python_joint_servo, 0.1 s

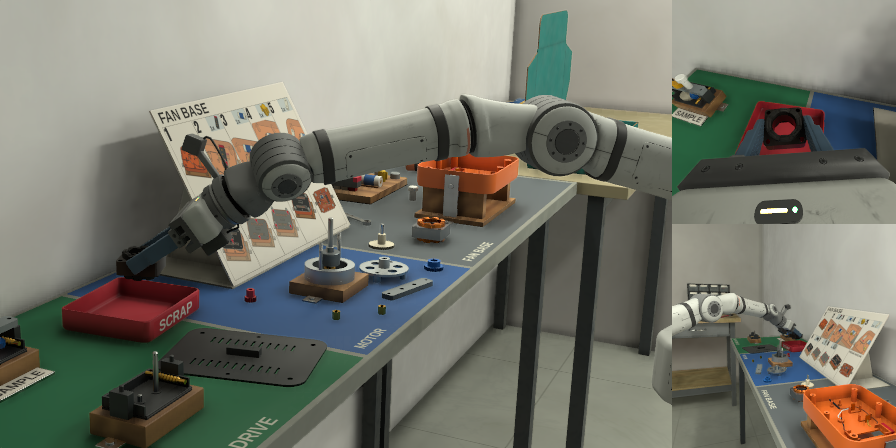R joints -53 67 35 -29 28 -145, 654 716 89, 65 50 -58, 61 -79 1, 54. Torso joints 362. Camera -414 1533 498, 64 -72 -26, -74 -67 2
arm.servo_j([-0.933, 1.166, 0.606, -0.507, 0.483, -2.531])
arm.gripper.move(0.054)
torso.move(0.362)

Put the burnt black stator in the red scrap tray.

arm.servo_j([-0.936, 1.224, 0.527, -0.486, 0.502, -2.541])
arm.gripper.move(0.044)
